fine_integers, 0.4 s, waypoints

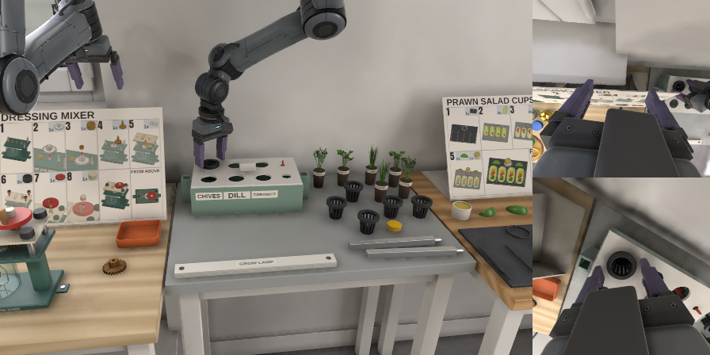R 369 -4 114, 8 8 -99, 70 -71 0, 66. L 356 271 332, 34 0 -94, 0 -100 0, 94. Base. Camera -758 -154 617, 89 -1 -45, 0 -100 1
36898,-380,11421,-28619,-11717,-1592,6627,35633,27070,33228,30941,-58,5433,9400,0,0,0

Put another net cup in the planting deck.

33762,-9352,14062,-28729,-11765,-1192,6627,35644,27023,33222,30939,-55,5434,9400,-1,-12,0
